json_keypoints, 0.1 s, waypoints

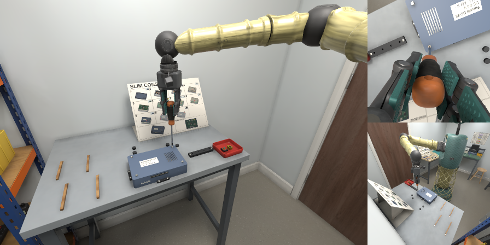R 763 -343 224, -1 -2 -100, 90 43 -2, 30. Base. Camera 329 110 472, 57 -70 -44, -77 -63 1
{"arm": {"points": [763.8, -340.0, 343.7, 740.5, -353.7, 224.2, 785.7, -332.2, 223.4]}, "base": [0.0, 0.0, 0.000]}

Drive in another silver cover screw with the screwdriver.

{"arm": {"points": [763.5, -339.0, 343.2, 751.4, -358.2, 223.5, 777.0, -325.5, 222.9]}, "base": [0.0, 0.0, 0.001]}
